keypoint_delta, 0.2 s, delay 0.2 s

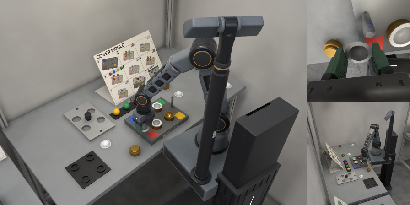R -41 994 981, -2 100 -1, 73 2 69, 49. Base. Camera 1967, 0 65 76, 100 -1 0

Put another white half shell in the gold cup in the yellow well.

R571493570506501505499499498 B500500500
